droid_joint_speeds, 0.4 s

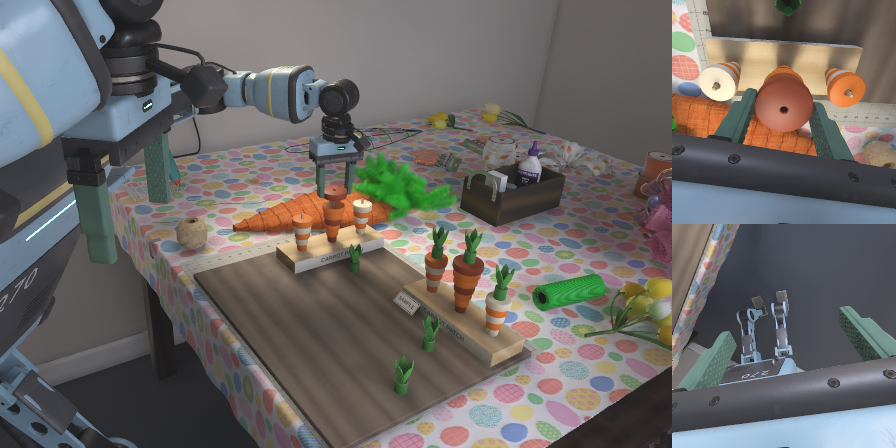R joints 158 43 -81 104 -51 115 -109, 378 -210 455, 0 0 -100, 0 -100 0, 110. L joints 130 76 -98 90 93 -93 -45, 485 521 175, 0 -1 -100, -85 -52 0, 56. Torso joints 378. Base. Camera 610 -663 704, -9 88 -46, 99 12 5

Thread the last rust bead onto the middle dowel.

[0.00, 0.00, 0.00, 0.00, 0.00, 0.00, 0.00, 0.00, -0.08, 0.01, -0.01, 0.01, -0.02, 0.10, 0.00, 0.57, 0.000, 0.000, 0.000, 0.000]
